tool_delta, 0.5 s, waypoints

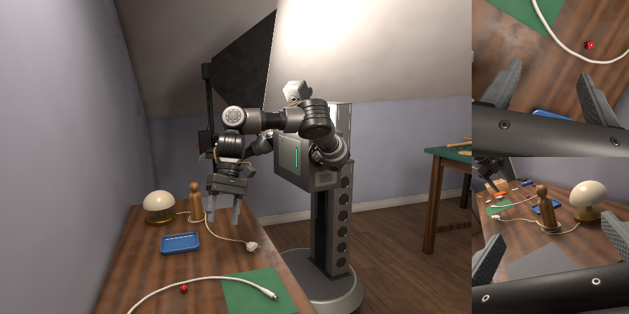R -127 323 1289, -27 7 -96, -96 0 27, 110. L -54 353 721, -16 90 -42, -83 -35 -43, 64. Camera 488, -1 24 97, 100 5 0

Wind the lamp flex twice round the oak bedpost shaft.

R500501500500500500500 L512499487498499499500
